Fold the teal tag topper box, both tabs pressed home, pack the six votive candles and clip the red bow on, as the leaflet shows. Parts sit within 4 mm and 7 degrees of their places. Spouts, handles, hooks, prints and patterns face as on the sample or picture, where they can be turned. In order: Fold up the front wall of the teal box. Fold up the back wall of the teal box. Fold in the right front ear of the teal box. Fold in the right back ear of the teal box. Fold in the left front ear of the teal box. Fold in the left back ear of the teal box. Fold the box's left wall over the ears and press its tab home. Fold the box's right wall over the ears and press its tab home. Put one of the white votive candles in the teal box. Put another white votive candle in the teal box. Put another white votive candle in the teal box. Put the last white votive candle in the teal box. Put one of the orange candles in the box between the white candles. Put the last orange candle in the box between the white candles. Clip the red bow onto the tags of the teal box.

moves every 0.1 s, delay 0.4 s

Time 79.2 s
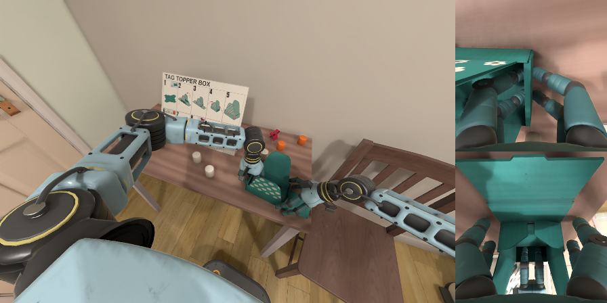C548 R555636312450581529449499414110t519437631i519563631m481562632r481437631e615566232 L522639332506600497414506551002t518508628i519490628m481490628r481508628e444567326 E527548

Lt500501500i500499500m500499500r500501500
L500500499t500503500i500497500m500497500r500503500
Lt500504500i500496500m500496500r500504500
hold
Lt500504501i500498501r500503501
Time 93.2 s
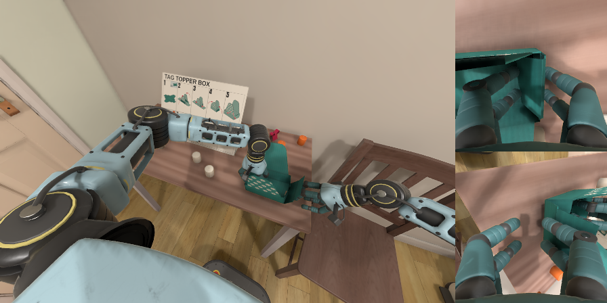C549 R565629307447579531432439540028t519478631i519522631m481522631r481478631e619559222 L524636331504600498415504552029t518522631i519477631m481478631r481523631e447565326 E527548

L502514498
L500512499499500498500r500498500
Lr500499500
hold
Lt500501501
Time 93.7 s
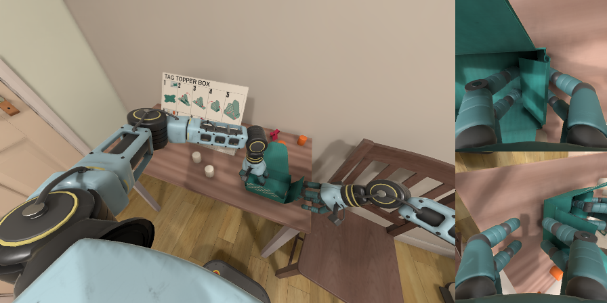C549 R565629307447579531432439540028t519478631i519522631m481522631r481478631e619559222 L525638330509599495415511551028t518522631i519478631m481478631r481523631e445567326 E527548

hold
Li500501499r500500501
hold
Lt500502501
Lt500502502r500500502
R500500501 Lt500503502
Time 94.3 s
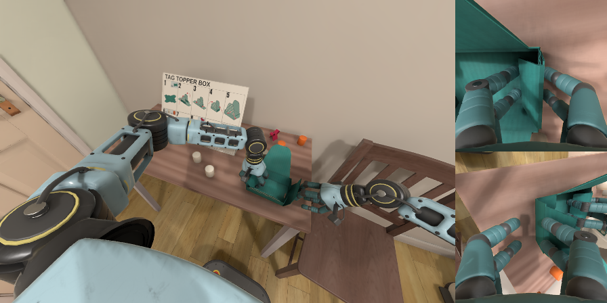C548 R565629307447579531432439540028t519478631i519522631m481522631r481478631e620560223 L525639331510599494415511551027t518521630i519478631m481478631r481522630e446568326 E527548

hold
hold
Li500502500r500501501
L500507499t501504501
hold
hold
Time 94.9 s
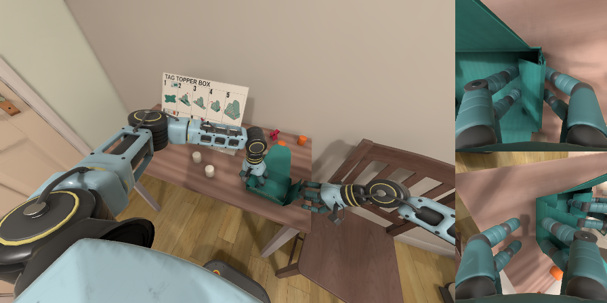C548 R565629307447579531432439540028t519478631i519522631m481522631r481478631e620560223 L525639331509599495414511551027t518521631i519477631m481478631r481522631e446568326 E527548

R502501500 L500502499499499498500
R505501500500499500500 L500497499498498497500t500497501i500501500m500506500
R507502499500498500500 L499496500t500495500
R508502499 L497496501498499497500t500497500i500499500m500506500r500499500
Ri500501501 L496497501499500497500t500496498i500505499m500505498r500493498
L495497501499500497500t500493497i500511497m500511496r500487496
Ri500499500 L495498501499500497500t500489496i500517494m500516493r500482494
L495499502r500485494
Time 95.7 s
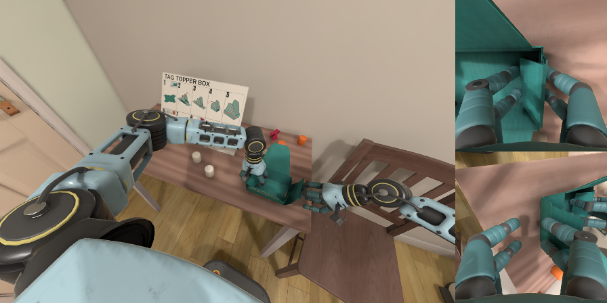C549 R567630307447579530432439539028t519478631i519522631m481522631r481478631e619560222 L525638330511599494414513549026t519520632i519478631m481480632r481523632e445568325 E527548

L495499502498500498500t500492498i500512496m500513495r500486495
L495499501498500498500
L495499501498500497500
L496499501498500497500
L497499501498500496500t500494497i500512495
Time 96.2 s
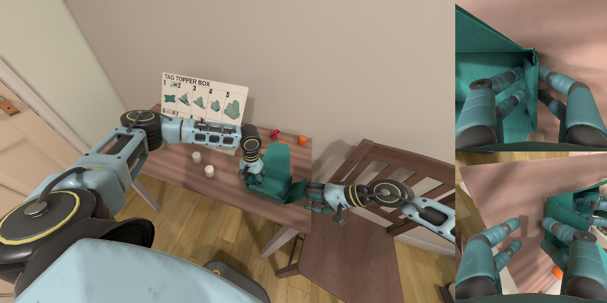C549 R568630307446579530431439539028t519478631i519522631m481522631r481478631e619560221 L524638331515599492414517549012t519514629i519485629m481487630r481515630e441568325 E527548

L498499501498500496500
hold
hold
L499499499
hold
